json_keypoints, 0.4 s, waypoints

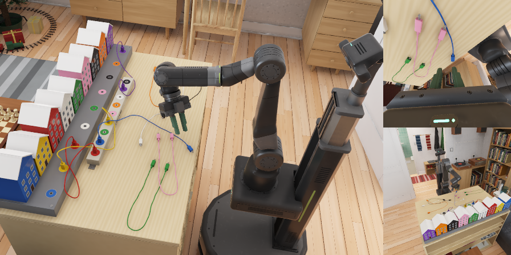R 417 61 953, -36 39 -85, -73 -68 0, 24. Base. Camera 299 1066 1962, 6 -71 -70, -99 -15 7
{"arm": {"points": [459.9, 13.9, 1054.0, 432.8, 76.2, 952.6, 400.6, 46.3, 952.4]}, "base": [0.0, 0.0, 0.000]}

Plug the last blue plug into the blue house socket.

{"arm": {"points": [444.6, -5.8, 988.8, 401.3, 78.1, 911.5, 368.0, 49.5, 911.7]}, "base": [-0.1, 0.0, 0.000]}
